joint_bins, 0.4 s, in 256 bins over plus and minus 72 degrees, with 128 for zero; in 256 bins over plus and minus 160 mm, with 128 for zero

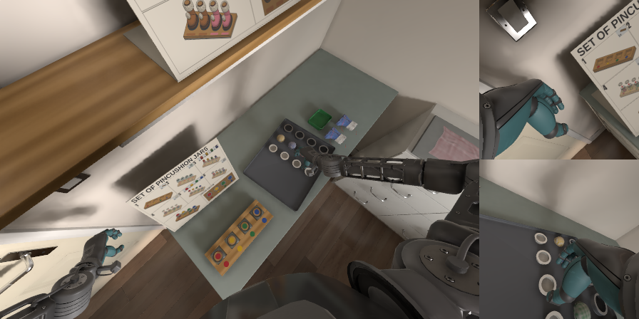R joints 44 80 -98 107 -2 -28 95, 393 -420 82, 0 0 -100, 100 -4 0, 60, tips 15 10 125, 24 84 125, 6 84 125, -10 40 66. L joints -23 117 -41 138 -12 -45 134, 296 429 209, 0 2 -100, -96 -28 -1, 29, tips 15 -25 124, 24 -69 125, 6 -69 126, -10 -40 66. Torso joints 614. Base. Head -19 69. Camera 213 -18 872, 34 -12 -93, -33 -94 0

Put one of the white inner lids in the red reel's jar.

126 123 128 121 125 129 134 159 128 128 128 128 128 128 128 128 128 128 128 128 128 128 128 128 128 128 128 78 128 128 128 128 128 128 128 128 128 128 128 128 128 128 128 128 128 128
